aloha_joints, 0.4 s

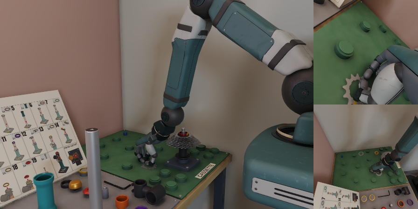R joints 8 45 121 -23 0, 559 -51 -5, 1 0 -100, 99 -13 1, 0, tips 19 35 106, 19 57 107, 6 43 66. Torso joints 646. Base. Camera 4 632 405, 58 -79 -20, -81 -59 -1
[0.132, 0.782, 2.118, -0.409, 0.003, 0.00, 0.019, 0.035, 0.106, 0.019, 0.057, 0.107, 0.006, 0.043, 0.066, 0.646, 0.000, 0.000, 0.000]

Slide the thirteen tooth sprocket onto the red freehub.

[0.132, 0.777, 2.120, -0.400, 0.002, 0.00, 0.019, 0.042, 0.102, 0.020, 0.049, 0.104, 0.006, 0.043, 0.063, 0.646, 0.000, 0.000, 0.000]
